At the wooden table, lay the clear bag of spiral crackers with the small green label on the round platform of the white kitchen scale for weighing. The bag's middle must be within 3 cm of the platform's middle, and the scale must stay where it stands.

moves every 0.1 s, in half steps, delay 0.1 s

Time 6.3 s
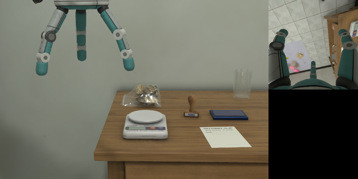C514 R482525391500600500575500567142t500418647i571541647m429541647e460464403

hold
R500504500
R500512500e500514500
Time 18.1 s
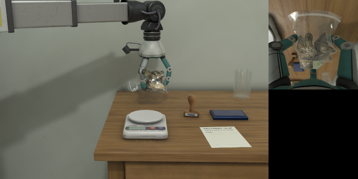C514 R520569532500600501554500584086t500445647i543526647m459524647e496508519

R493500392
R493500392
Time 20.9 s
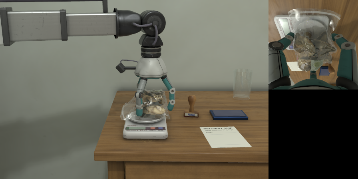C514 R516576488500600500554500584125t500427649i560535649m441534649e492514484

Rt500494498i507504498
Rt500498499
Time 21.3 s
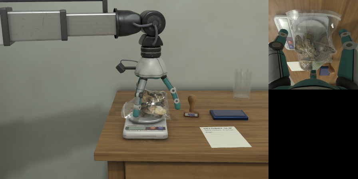C514 R516576488500600500554500584142t500418647i571541647m429541646e492514484

hold
hold
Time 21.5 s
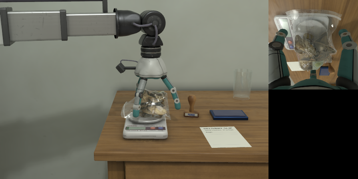C514 R516576488500600500554500584142t500418646i571541647m429541646e492514484

hold
R500496500
R500486500e497486500
R500470500e497470500
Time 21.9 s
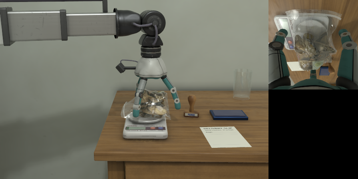C514 R516575488500600500554500584142t500418646i571541647m429541646e492513484

R499454499e497460500
R499444499e497454500
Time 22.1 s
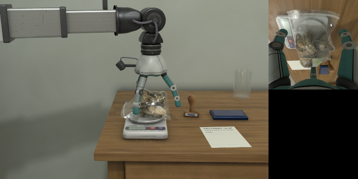C514 R517572488500600500554500584142t500418646i571541647m429541646e492509484

R500442500e497454500
R500442500e499456501
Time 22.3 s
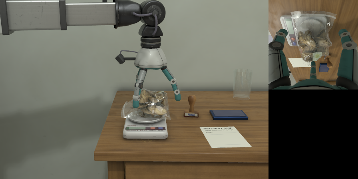C514 R516566488500600500554500584142t500418646i571541647m429541646e492504484

R500442500e499456501
R500444500e497456500
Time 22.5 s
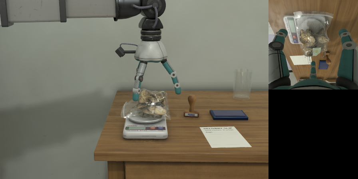C514 R516561488500600500554500584142t500418646i571541647m429541646e492499484

R500442500e497456500
R500446500e497456500
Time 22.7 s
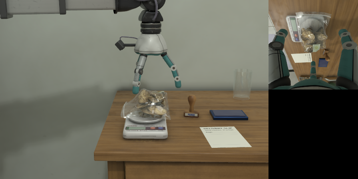C514 R516556488500600500554500584142t500418646i571541647m429541646e492494484

R500458500e497458500
R500476500e497476500
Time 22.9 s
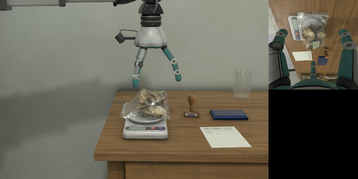C514 R516552488500600500554500584142t500418646i571541647m429541646e492489484

hold
hold
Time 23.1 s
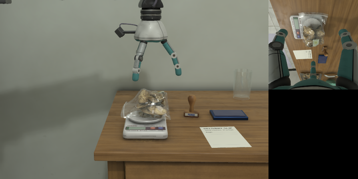C514 R516549488500600500554500584142t500418646i571541647m429541646e492488484

hold
hold
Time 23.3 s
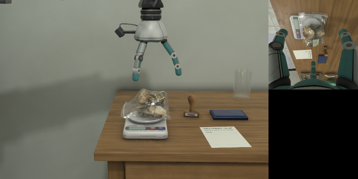C514 R516550488500600500554500584142t500418646i571541647m429541646e492488484

hold
hold
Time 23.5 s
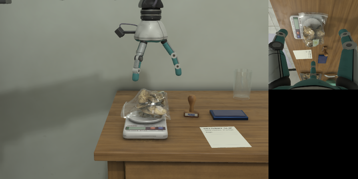C514 R516550488500600500554500584142t500418646i571541647m429541646e492488484

hold
hold
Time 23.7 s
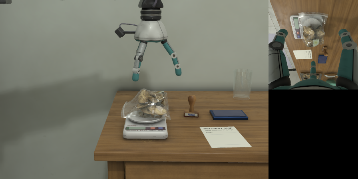C514 R516550488500600500554500584142t500418646i571541647m429541646e492488484

hold
hold
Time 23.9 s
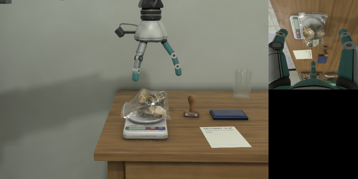C514 R516550488500600500554500584142t500418646i571541647m429541646e492488484

done
